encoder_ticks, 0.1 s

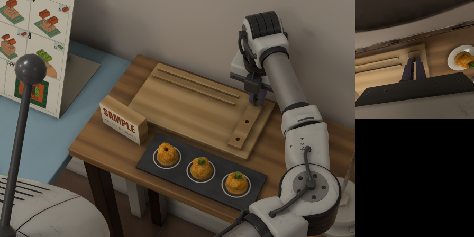R joints 30 95 -90 76 -88 88 -142, 863 87 828, 9 1 -100, 13 -99 0, 8. Torso joints 525. Camera 88 -256 1840, 50 36 -79, 56 -83 -3
2390,3130,1029,2909,1045,3046,434,8,525

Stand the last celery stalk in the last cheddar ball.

2390,3130,1028,2909,1045,3046,434,5,525
